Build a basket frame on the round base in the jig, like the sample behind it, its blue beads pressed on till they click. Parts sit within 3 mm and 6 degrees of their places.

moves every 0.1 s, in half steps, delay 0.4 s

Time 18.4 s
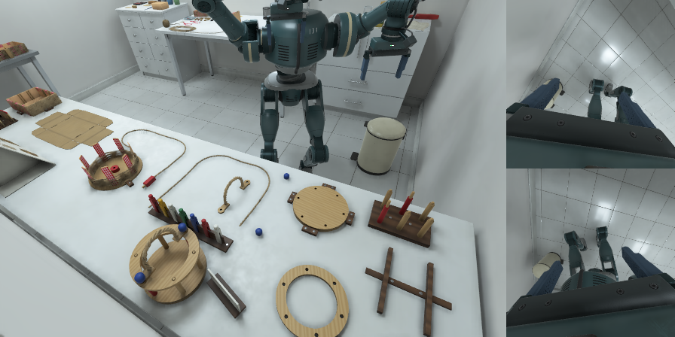C544 R525581502500600501400500504110e452540516 L604604462501600500400501504110e650546521

hold
B503499497
B512496488
B525493475
B537489463
B547485453
B554482446
B559480441
B562479438
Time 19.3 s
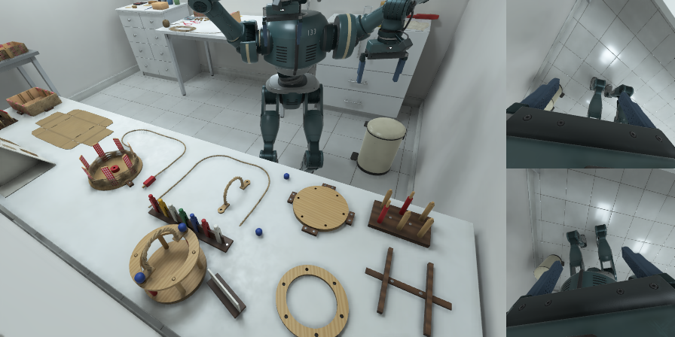C544 R519581496500600500400500509110e448540515 L597604453500600500400500509110e647546513

B561479438
B559479440
B554481445
B546485453
B537488462
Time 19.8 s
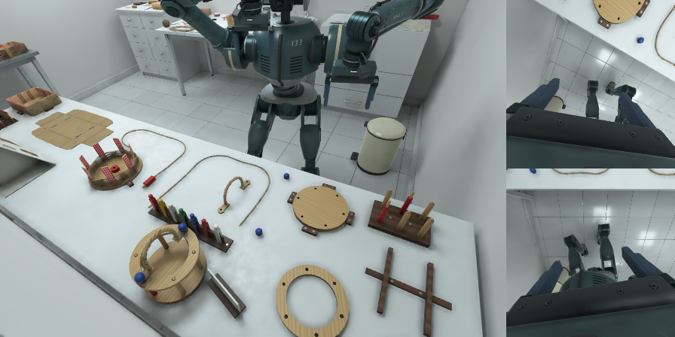C544 R491582473500600501404500529110e427540507 L558604415501600500404501529110e621546465

B526492473
B514496486
hold
hold
hold
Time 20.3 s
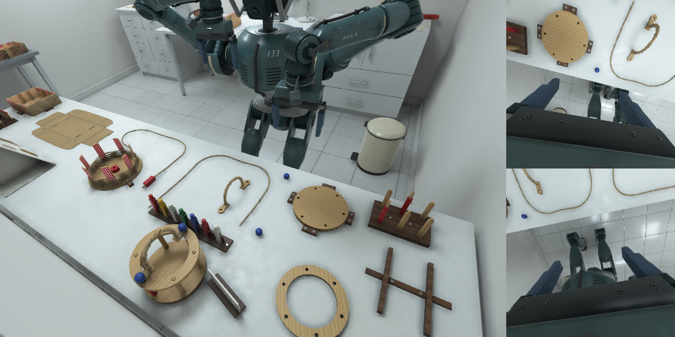C544 R464582460500600501411500546110e406540504 L519604390501600500411501546110e588546426

hold
hold
hold
hold
L515496490500504500460
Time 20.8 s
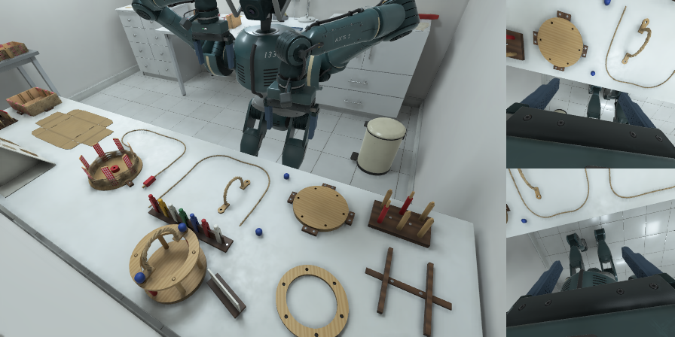C544 R462581459500600501412500547110e403540504 L517604389501600500412501547110e584546422

L533494479500508500460
L557500463500514500460
L575510453500518500460
L585518445500520500460
L589522444500522500460
L589522444500522500460
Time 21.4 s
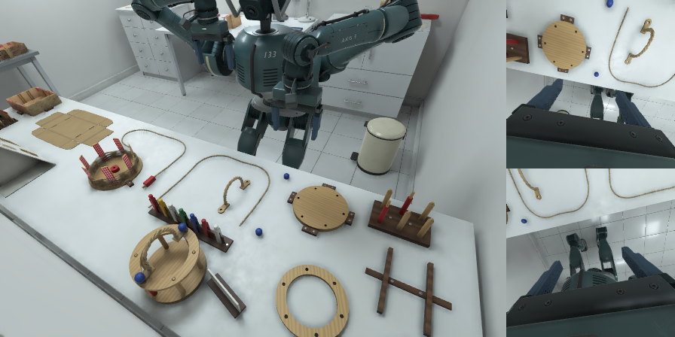C544 R462581459500600501412500547110e403540504 L521603386501600500414501551094e586548422

L589522444500522500500
L587522442499522499500
L589522444499522499500
L589522444499522499500
L589524444500520500500
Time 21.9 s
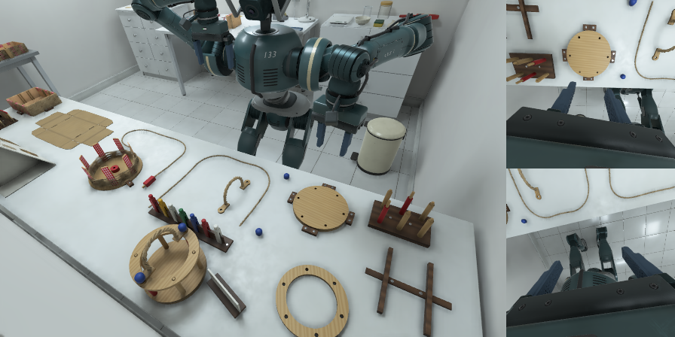C544 R462581459500600501412500547110e403540504 L544608371500600500425499566049e597557422

L581530447500520500500
L572536453499520499500
L550538467499516499500
L526536484499510499500
L510524493
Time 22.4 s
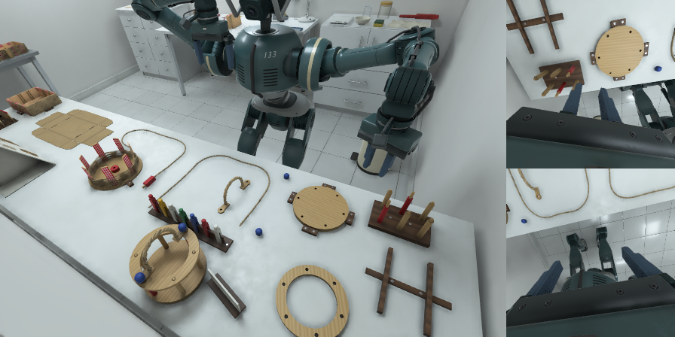C544 R462581459500600501412500547110e403540504 L569615355499600501441499581032e602566422

L503508497500502500500
hold
hold
L498516496
L498536493
